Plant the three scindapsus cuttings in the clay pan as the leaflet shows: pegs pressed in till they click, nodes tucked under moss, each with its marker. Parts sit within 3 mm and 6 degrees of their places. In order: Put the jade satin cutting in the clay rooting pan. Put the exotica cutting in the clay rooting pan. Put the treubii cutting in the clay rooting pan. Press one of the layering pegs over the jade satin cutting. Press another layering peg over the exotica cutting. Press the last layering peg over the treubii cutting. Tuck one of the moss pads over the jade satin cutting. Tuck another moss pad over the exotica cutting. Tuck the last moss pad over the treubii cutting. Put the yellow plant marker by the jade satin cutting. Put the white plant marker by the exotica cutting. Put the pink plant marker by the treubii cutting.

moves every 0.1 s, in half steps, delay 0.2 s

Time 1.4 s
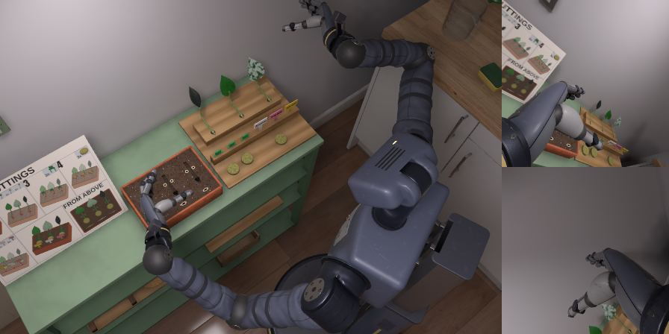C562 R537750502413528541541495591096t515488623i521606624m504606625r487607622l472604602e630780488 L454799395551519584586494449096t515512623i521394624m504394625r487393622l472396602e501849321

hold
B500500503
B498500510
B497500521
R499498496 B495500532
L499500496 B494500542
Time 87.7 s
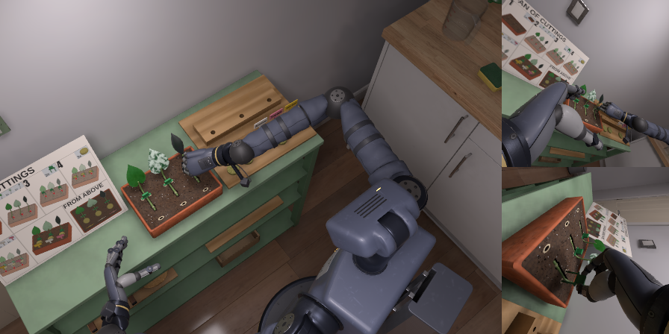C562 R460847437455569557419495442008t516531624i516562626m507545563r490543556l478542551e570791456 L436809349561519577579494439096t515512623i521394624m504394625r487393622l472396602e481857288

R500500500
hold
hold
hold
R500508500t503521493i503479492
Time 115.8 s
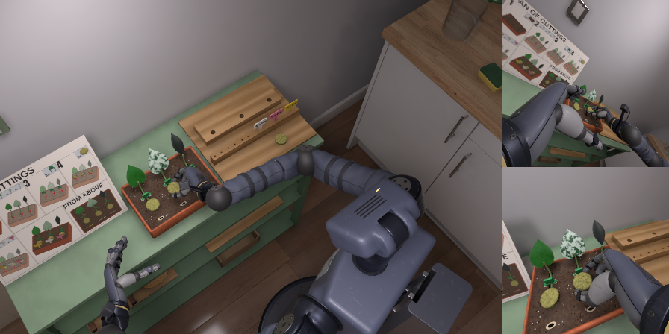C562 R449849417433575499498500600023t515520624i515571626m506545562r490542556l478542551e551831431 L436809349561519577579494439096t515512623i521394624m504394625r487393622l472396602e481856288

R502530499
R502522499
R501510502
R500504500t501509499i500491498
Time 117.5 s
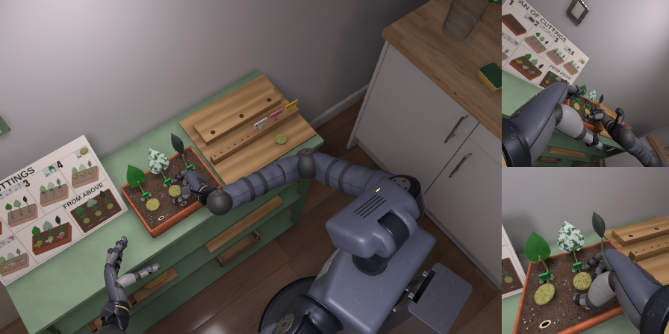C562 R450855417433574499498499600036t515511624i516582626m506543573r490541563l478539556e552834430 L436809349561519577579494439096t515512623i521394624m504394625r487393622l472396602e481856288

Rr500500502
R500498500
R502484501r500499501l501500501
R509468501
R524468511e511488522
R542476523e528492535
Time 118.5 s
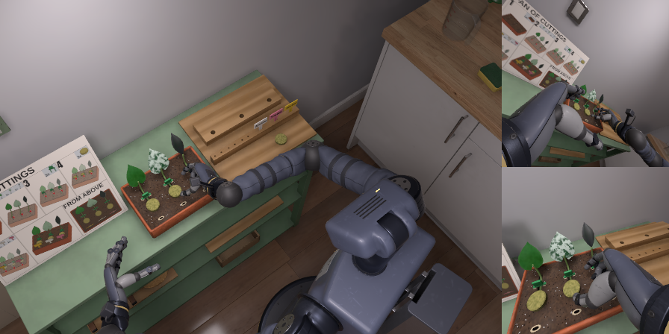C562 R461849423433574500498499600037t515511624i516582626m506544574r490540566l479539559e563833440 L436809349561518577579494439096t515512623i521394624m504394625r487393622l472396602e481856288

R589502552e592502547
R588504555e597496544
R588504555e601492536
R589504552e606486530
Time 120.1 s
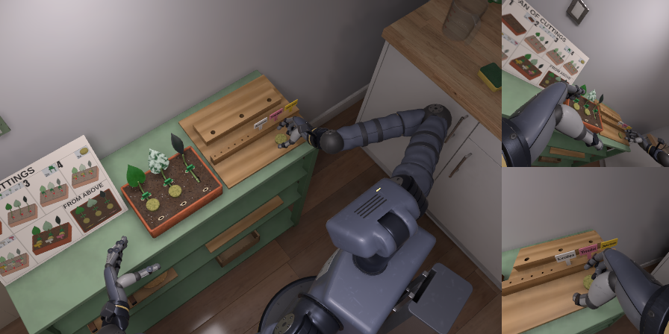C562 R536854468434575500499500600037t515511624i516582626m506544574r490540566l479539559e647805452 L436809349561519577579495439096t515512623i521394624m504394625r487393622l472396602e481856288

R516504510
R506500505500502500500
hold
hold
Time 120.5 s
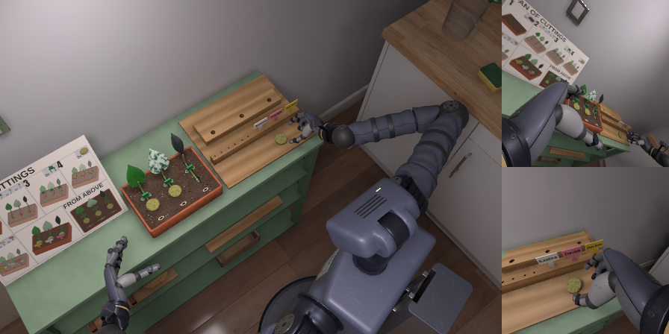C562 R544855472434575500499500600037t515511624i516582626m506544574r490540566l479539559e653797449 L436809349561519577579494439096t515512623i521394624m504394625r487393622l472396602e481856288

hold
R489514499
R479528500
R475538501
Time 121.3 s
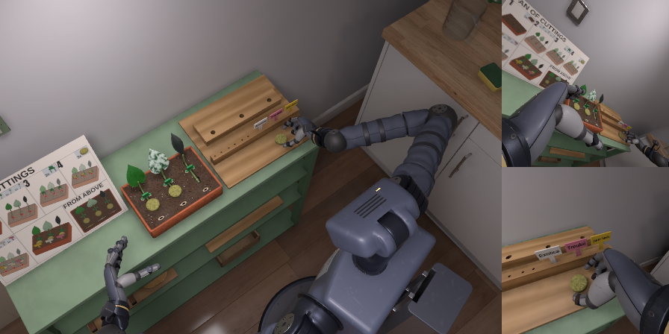C562 R538863473434575500500500600037t515511624i516582626m506544574r490540566l479539559e648805451 L436809349561519577579494439096t515512623i521394624m504394625r487393622l472396602e481856288

hold
hold
Rt500504500i500496500
Rt500505500
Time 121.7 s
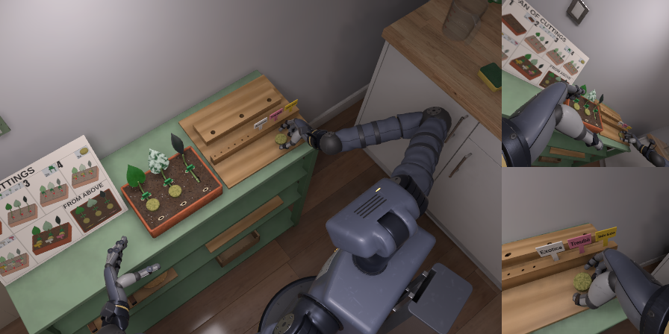C562 R536866473434575500500500600036t515511624i516582626m506544574r490540566l479539559e645809452 L436809349561519577579494439096t515512623i521394624m504394625r487393622l472396602e481856288

Ri500495500
Rt499504500i499495500
Rt499504500i499495500
Ri500495500
Rt500504500i500494500
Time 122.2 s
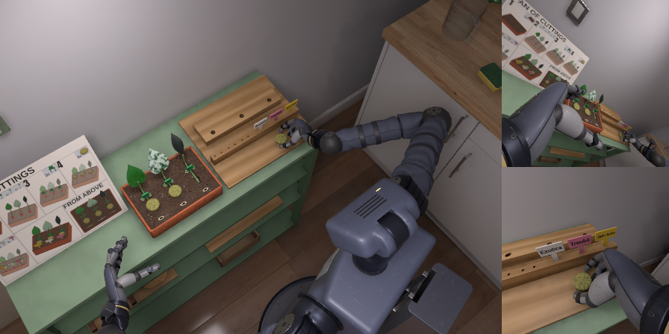C562 R536866473434575500500500600028t515517624i515576626m506544574r490540566l479539559e645809452 L436809349561519577579494439096t515512623i521394624m504394625r487393622l472396602e481856288

Rt500504500i500494500
Rt500501500i500498500
Rt501505499i501494499m500500499r500500499l500500499
Rt501510498i501490497m500500497r500500497l500500497
Rt501512498i501488497
Rm500500497r500500497l501501497
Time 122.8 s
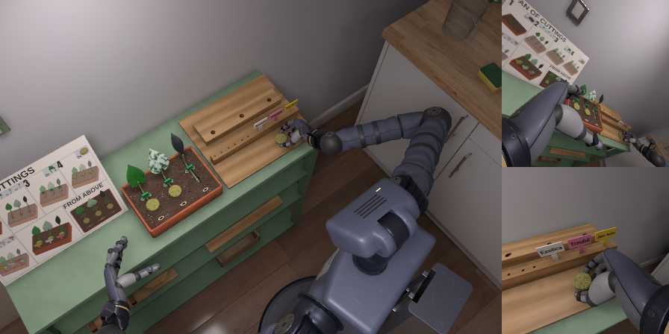C562 R536866473434575500500500600023t515519624i515572626m506544573r490540565l479539558e645809452 L436809349561519577579494439096t515512623i521394624m504394625r487393622l472396602e481856288

Rt501513498m500500497r500500497l501501498
Ri502489498m500500497l501501498
Rm500500497r500500497l500500498
hold
R500496500i501488498m500500497r500501497l500500498
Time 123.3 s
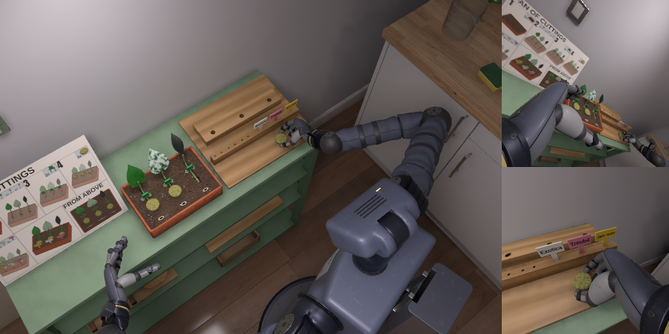C562 R536866473434575500500500600023t515520624i515571625m506544569r490540561l479540555e645809452 L436809349561519577579494439096t515512623i521394624m504394625r487393622l472396602e481856288

R497484497
R487472491
R461470476m500501498r500501498l500501498
R438472460499498498500e445542517
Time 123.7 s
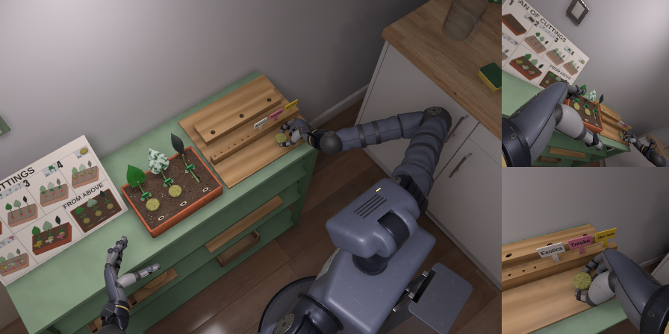C562 R536864473434575500500500600022t515520624i515571626m506544566r490541559l478540553e645809452 L436809349561519577579494439096t515512623i521394624m504394625r487393622l472396602e481856288

R420472451e422554520
R413474447t500512498m500501499r500501499e407556518
R410478444e393556512
R410480444501500502500e390552504
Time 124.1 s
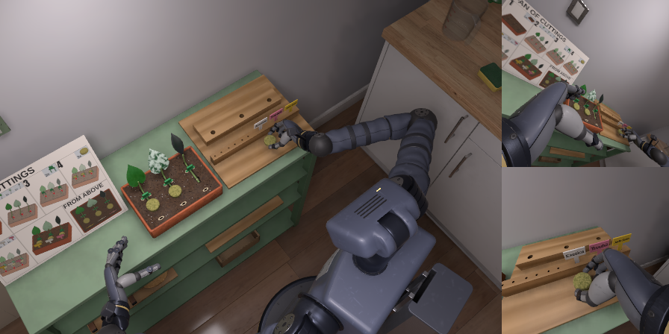C562 R524858465434575499499500600023t515520624i515571626m506545564r490542557l478541551e635817455 L436809349561519577579494439096t515512623i521394624m504394625r487393622l472396602e481857288

R410482444e388544497
R410482444e386536491
R409484442500498500500e386528483
R409488442e388522476
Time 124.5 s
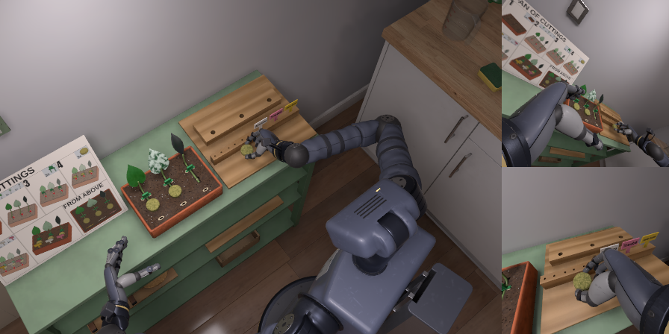C562 R501853451434575499499500600023t514520624i515571626m506545563r490542556l478541551e604830456 L436809349561519577579494439096t515512623i521394624m504394625r487393622l472396602e481857288

R410488444e391514471
R412490445e398508466
R419494447e409504463
R428496455e422500465
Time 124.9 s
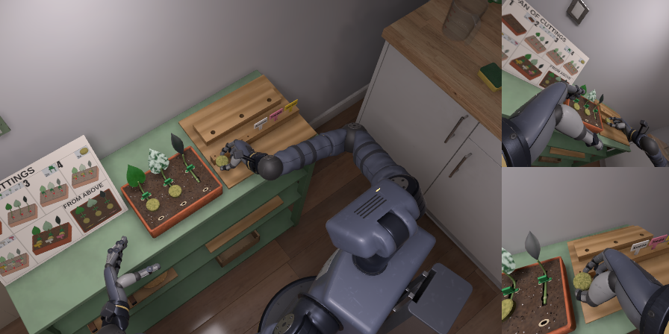C562 R481850439434575499498500600023t514520624i515571626m506545563r490542556l478541551e580833449 L436809349561519577579494439096t515512623i521394624m504394625r487393622l472396602e481857288

R446496466
R466498477501498502500
R484498490
hold
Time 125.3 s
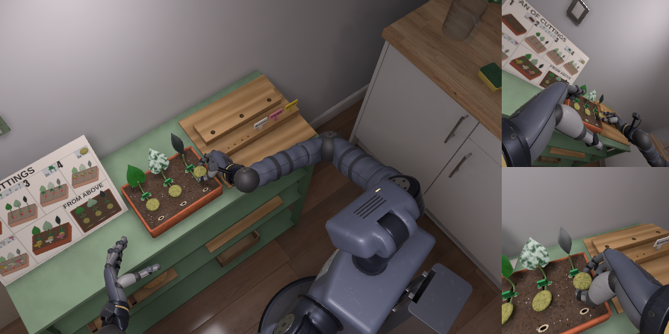C562 R467849430434575499498500600023t514520624i515571626m506545563r490542556l478541551e567833443 L436809349561519577579494439096t515512623i521394624m504394625r487393622l472396602e481857288

hold
hold
hold
R502516499
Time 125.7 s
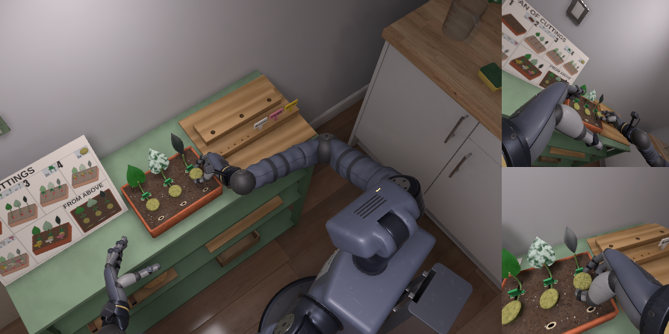C562 R466849429433575498497500600023t514520624i515571626m506545563r490542556l478541551e567833443 L436809349561519577579494439096t515512623i521394624m504394625r487393622l472396602e481857288

R502530499502502501500
R502530499
R501522498t502512498r499501499
R500512500
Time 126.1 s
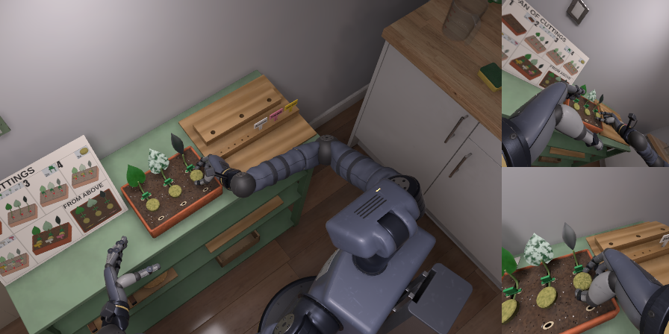C562 R466854429433574500498499600023t514520624i515571626m506545563r490542556l478541551e568836442 L436809349561519577579494439096t515512623i521394624m504394625r487393622l472396602e481857288

R500504500t502509498i501491498r500501500
Rt500503500i500497500r501500500
Rt499499500i500501500r501499500
Rt499498500i500502500r500499500
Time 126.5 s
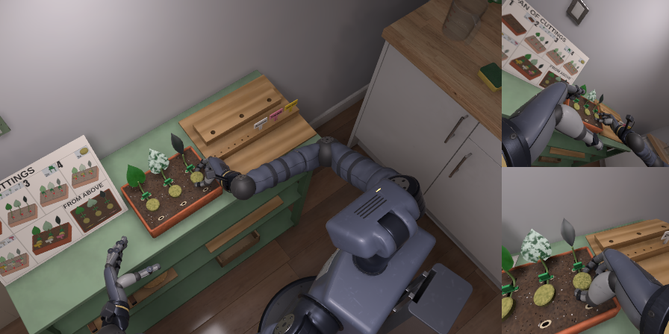C562 R466855429433574500498499600023t516520624i515572626m506545563r490543556l478541551e568836442 L436809349561519577579495439096t515512623i521394624m504394625r487393622l472396602e481857288

Rt499497500i500503500
Rt499496500i500504500
Rt500492500i500509500m500499505r500498503l500499504
Rt500492500m500498507r500498506l500499503
Rt500493500m500498507r500499505l501498506
Rt500498500m500500506r500500503l500500503
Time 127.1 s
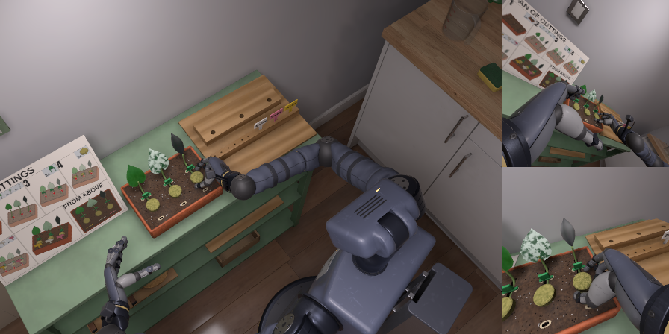C562 R466855429433574500498499600036t515512624i515581626m506544567r490540559l478541553e568836442 L436809349561519577579494439096t515512623i521394624m504394625r487393622l472396602e481857288

Rm500500504r500500502l500500503
Rt500501500m500500503r500500502l500500502
Rm500500502r500500502
Rt500502500r500500502
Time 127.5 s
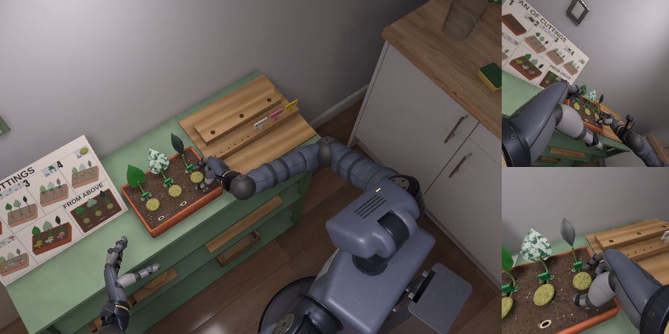C562 R466855429433574500498499600038t515510624i515583626m506543573r490540563l478540557e568836442 L436809349561519577579494439096t515512623i521394624m504394625r487393622l472396602e481857288

Rr500500502l501500501
R500498500t500501500r500500502
R502484499l500500501
R509470501e501484510
R521464508501494502500e520482523
R536464516499488502500e542484533
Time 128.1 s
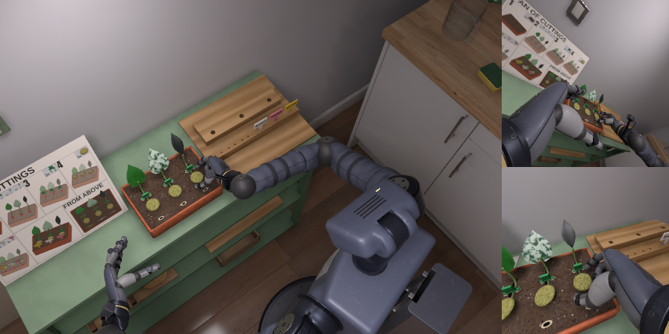C562 R467853429433574500498499600037t515511624i515583626m506544574r490540566l479540559e568836442 L436809349561519577579494439096t515512623i521394624m504394625r487393622l472396602e481857288

R557464529497482505500e574484544
R574462536498476507500e604480552
R583464539498474507500e622472550
R583464539495474506500
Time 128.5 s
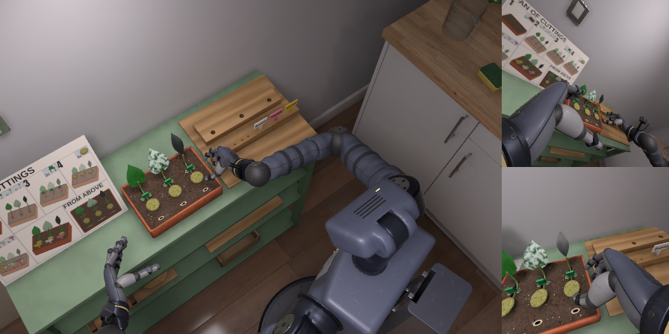C562 R476845433431572492488499599037t515511624i515583626m506544574r490540566l478540559e577832449 L436809349561518577579494439096t515512623i521394624m504394625r487393622l472396602e481856288

R574466536495476506500
R563472529497478505500
R544478522499484504500
R530486516499490502500
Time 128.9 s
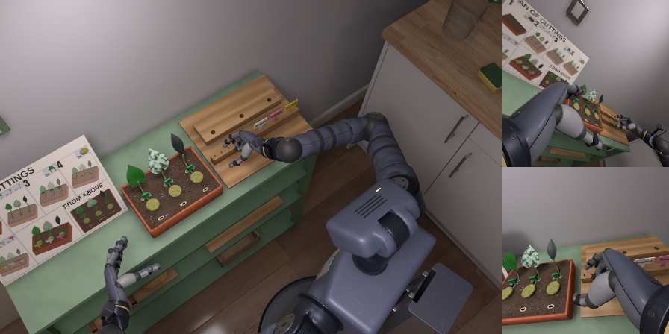C562 R493838441431569478470501595037t515511624i515583626m506544574r490540566l478540559e604825457 L436809349561519577579495439096t515512623i521394624m504394625r487393622l472396602e481856288

R515494508
R503498503500498500500
R500500500
hold
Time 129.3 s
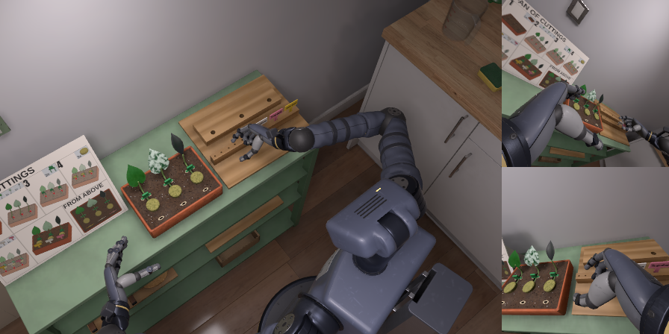C562 R499835443431567473463501593037t515511624i515583626m506544574r490540566l478540559e616820459 L436809349561519577579494439096t515512623i521394624m504394625r487393622l472396602e481856288

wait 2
Rt500499500i500501500m500500501
Rt500494501i502507501m499501512
Rt500486501i505512501m498513534
Rt500481499i506519499m499543547
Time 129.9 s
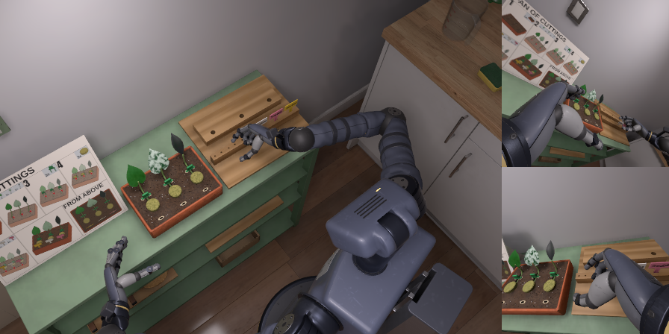C562 R499835443432568473463500593037t515511624i515583626m506544575r490540566l478540559e616820459 L436809349561519577579494439096t515512623i521394624m504394625r487393622l472396602e481856288

Rt500483498i506513499m501558538
Ri504511498m502544518
Rt500495499m502524502
Rm500511499
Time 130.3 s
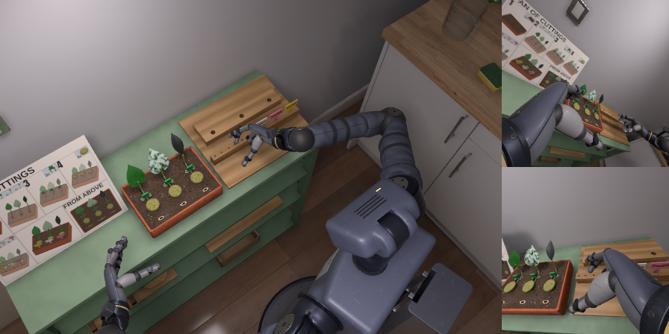C562 R499835443432568473463501593090t515491624i522602625m505589625r490540566l478540559e616820459 L436809349561519577579494439096t515512623i521394624m504394625r487393622l472396602e481856288

hold
Rm500504500
hold
Rt500506501i501498500m500497500
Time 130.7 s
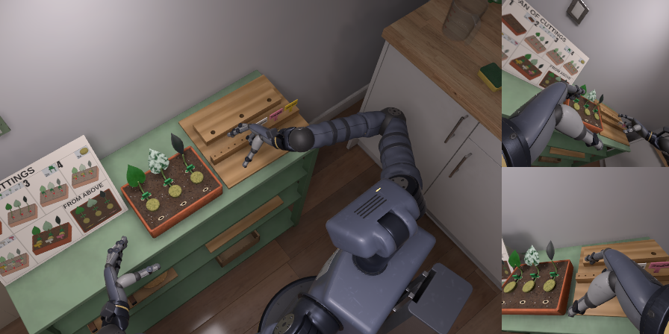C562 R499835443432568473463500593096t515488623i523604625m506606625r490540566l478540559e616820459 L436809349561519577579494439096t515512623i521394624m504394625r487393622l472396602e481856288

R510500512500498500500t500515501i501489500m500488500
R522502525501496502500t500515501i500489500m500488500
R535506539499496502500t500512500i500492499m500488500
R544508549499496502500t500512500i500491499m500488500
R548506554499494502500t500513500i500488500m500488500e569456492
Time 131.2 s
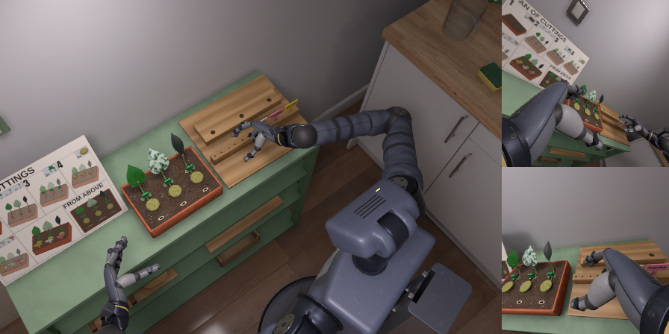C562 R503836448432567471461500592074t515504624i524592625m506594625r490540566l478540559e623817458 L436809349561519577579494439096t515512623i521394624m504394625r487393622l472396602e481856288

R549508556500492500500t500514500i500488500m500488500
R549508556500494500500t500511500i500488500m500488500
R548510554499494502500t500509500i500488500m500488500
R550508554499494502500t500508500i500488500m500488500
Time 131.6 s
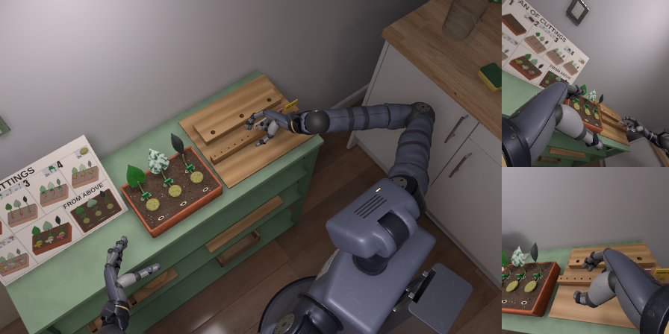C562 R514837460433566468457500590045t515519624i524579625m506579625r490540566l478540559e638808456 L436809349561519577579494439096t515512623i521394624m504394625r487393622l472396602e481857288

R550508554498494501500t500509500i500489500m500488500
R548508554500494500500t500502500i500499500m500499500
R548508554501494502500i500498500m500499500
R548508554499494502500t500500499i500499500m500499500
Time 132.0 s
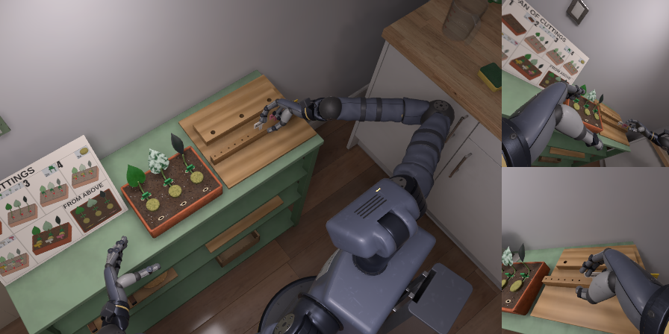C562 R523839470433565464453501588024t515527625i524566625m506566625r490540566l478540559e645803453 L436809349561519577579495439096t515512623i521394624m504394625r487393622l472396602e481857288

R548508554498494501500t501506498i500495499m500495499r500500499
R548508554500494500500t500504500i500497500m500496500r500500501
R548506554501492502500t500503500m500499500r499500500
R548506554501492502500t500497501m500499500r500500501
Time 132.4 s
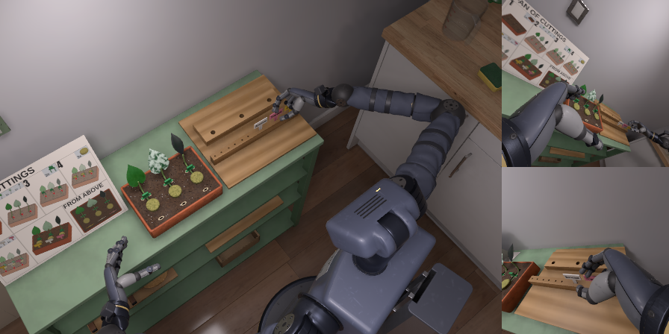C562 R534841482434564461450501586020t515529623i524564625m506565625r490540565l478540559e651798450 L436809349561519577579495439096t515512623i521394624m504394625r487393622l472396602e481857288

R547506552499494502500t500501500i500499500
R547508552499494502500t500505499i500497499m500497499r500500499l501500499
R545508553501494502500t500501500i500499500m500500501r499500500l501499500
R538506543501494502500i500501500r499500500
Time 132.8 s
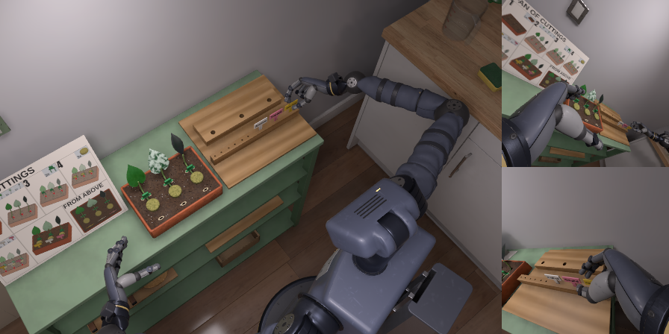C562 R544842494435563457445501584018t515529624i524563625m506563625r490540566l478540559e653796449 L436809349561519577579494439096t515512623i521394624m504394625r487393622l472396602e481857288

R528504529m500501501r500500501
R515502516500498500500
hold
hold
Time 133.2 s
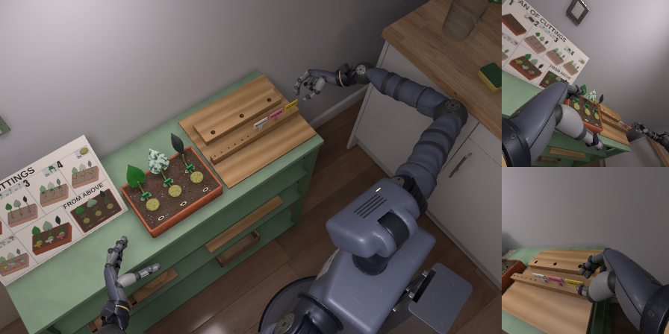C562 R552843503436562455443500582018t515530624i524563625m506563626r490540566l479539559e652797449 L436809349561519577579494439096t515512623i521394624m504394625r487393622l472396602e481857288

hold
hold
R490508495
R479518487
R474526483
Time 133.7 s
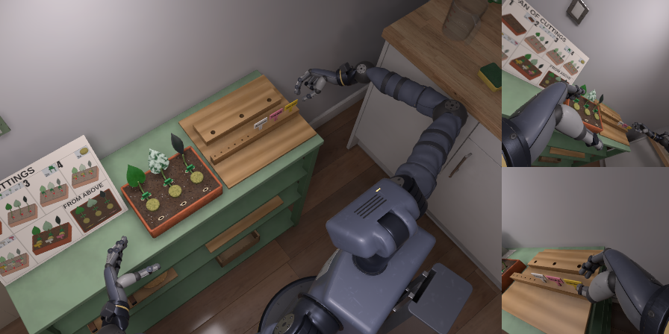C562 R551844502436562455442500582018t515530624i524563625m506563626r490540566l479539559e651798450 L436809349561519577579495439096t515512623i521394624m504394625r487393622l472396602e481857288

R474526483
R478522484
R483516486
R489508493
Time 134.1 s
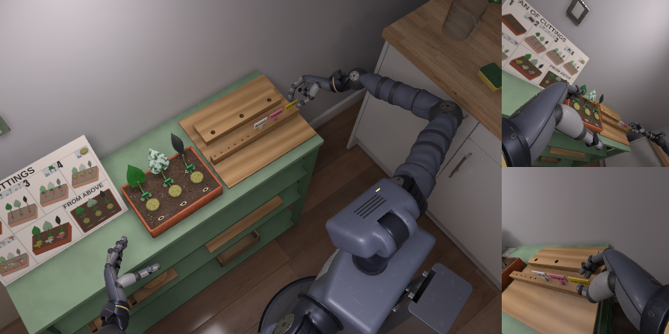C562 R546849499436562455442500582018t515530624i524563625m506563626r490540566l479539559e650800451 L436809349561519577579494439096t515512623i521394624m504394625r487393622l472396602e481857288

hold
R500500500
Rt500504500i500496500m500495499
Rm500494499
Rt500504500i500495500
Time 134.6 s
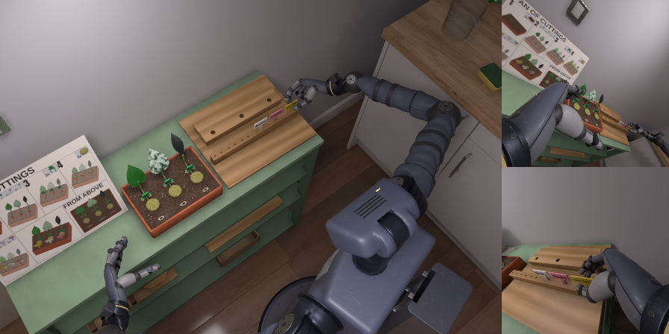C562 R545851498436562455442500582018t515530624i524563625m506563626r490540566l479539559e649801451 L436809349561519577579494439096t515512623i521394624m504394625r487393622l472396602e481857288

Rt500504500i500495500m500496500
Rt500504500i500495500m500496500
Ri500495500m500496500
Rt500504500i500495500m500496500
